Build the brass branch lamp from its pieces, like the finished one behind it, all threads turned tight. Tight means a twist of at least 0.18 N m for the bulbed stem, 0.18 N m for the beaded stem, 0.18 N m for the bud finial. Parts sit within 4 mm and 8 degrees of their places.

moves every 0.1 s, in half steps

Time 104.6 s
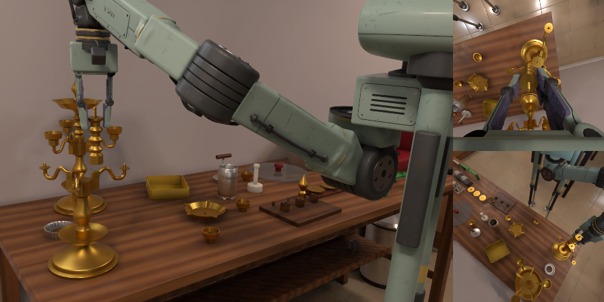C514 R436543459501600501408501460030e498516403

R457514468500488500500
R475508483498492502500
hold
hold
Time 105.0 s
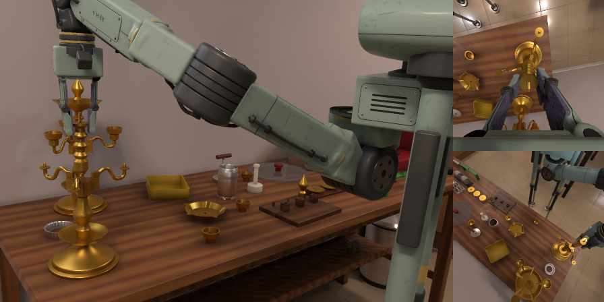C514 R431544455500600500410500456030e497517403

R500498502
hold
hold
hold
R500510500
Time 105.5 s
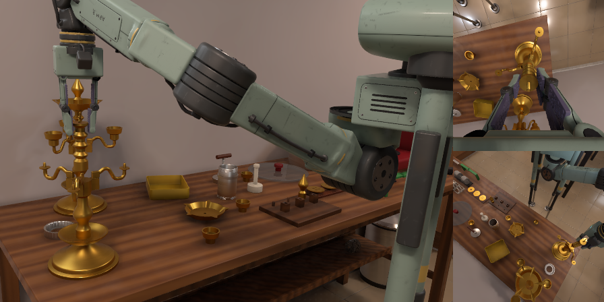C514 R431544455500600500410500456030e497517404

R500522500
R500524500
R500520500
R500512500
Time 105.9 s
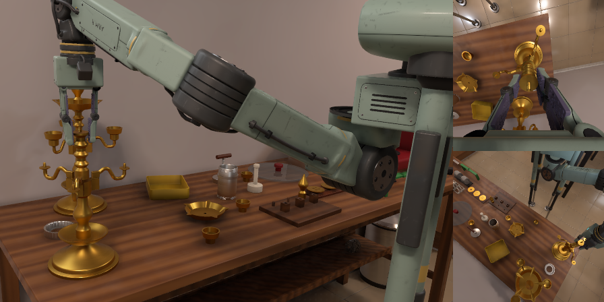C514 R431549455500600500410500456030e497519402

hold
hold
R498500500500546500500
R498500500500592500500
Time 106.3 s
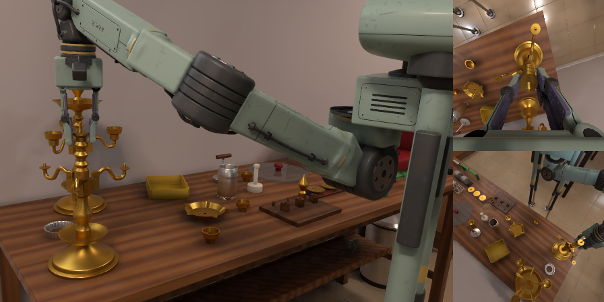C514 R431549455500600500403500477030e497520402

R498500500502608500500
R498500500502610500500e498506498
R498500500500610500500
R498500500500610500500
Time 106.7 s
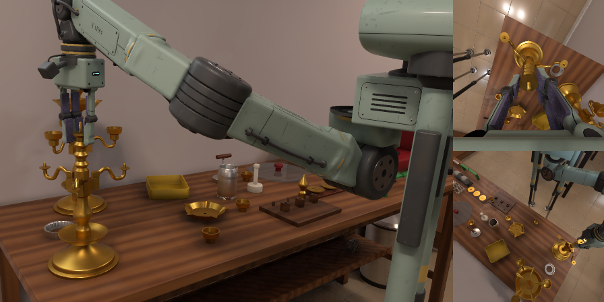C514 R431549455500600500417500556030e496522401

R498500500500610500500e500500500
R500500500500610500500e504492500
R498500500500608500500
R498500500500610500500e498506500
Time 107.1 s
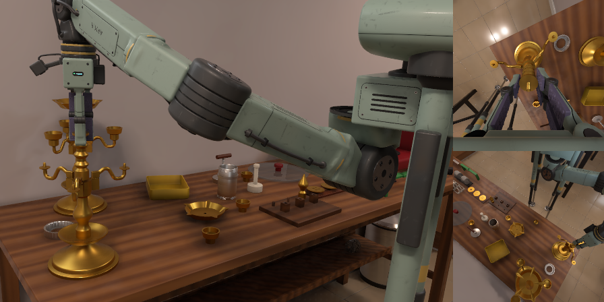C514 R431549455500600500485500599030e495522401

R498500500500612500500e504494500
R498500500500608500500
R498500502500610500500
R498500502500608500500e502492502
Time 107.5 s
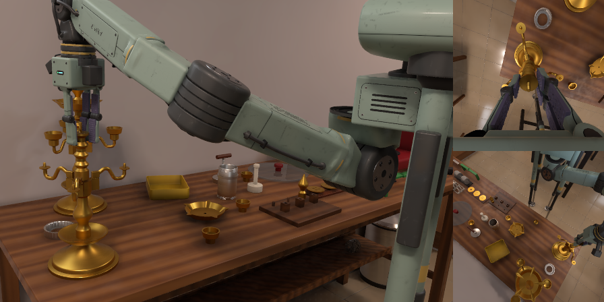C514 R431549455500600500562500579030e495523401

R500500502500610500500
R500500502500608500500
R500500502500610500500e500500500
R500500502500610500500e504490500
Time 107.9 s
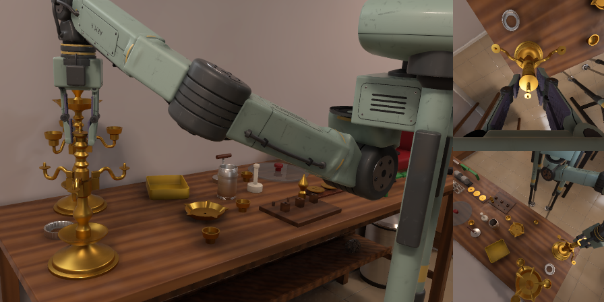C514 R431549455500600500600500508030e496522401

R500500502500608500500
R500500502500608500500e496506502
R500500502500610500500e502494502
R500500502500608500500
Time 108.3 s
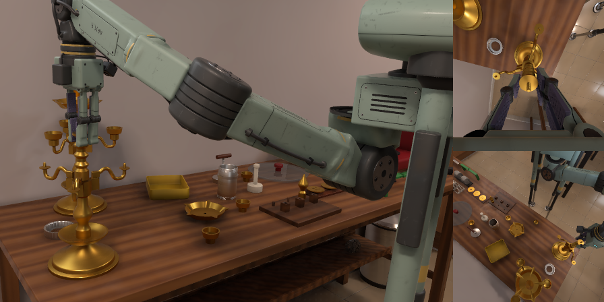C514 R431549455500600500574500433030e496522401

R500500502500610500500
R500500500500608500500e502494500
R500500500500610500500
R500500500500608500500e498504500
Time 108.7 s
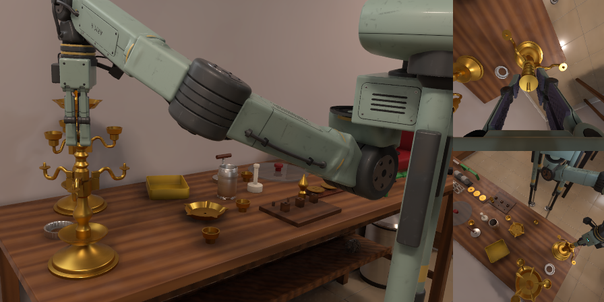C514 R431549455500600500501500400030e496522401

R500500500500610500500
R500500500500602500500
R500500500500564500500
hold
